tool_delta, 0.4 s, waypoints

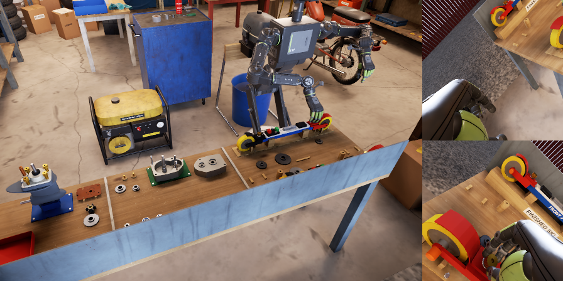R 614 985 1405, 1 100 0, 47 0 -88, 8, tips 8 37 122, 26 58 125, 2 62 125, -13 55 122, -28 58 110. L 954 865 1681, -1 100 -1, -11 0 99, 23, tips 15 -21 125, 15 -73 126, 6 -43 74, -10 -40 66, -21 -39 59. Base. Camera 1089, 1 64 77, 100 -1 0

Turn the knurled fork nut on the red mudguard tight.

R499502500500499514492t519538478i494476488m503484493r500500500l500500500 L499499501500500500499t500500500i499500500m500500500r500500500l500500500 B500500500
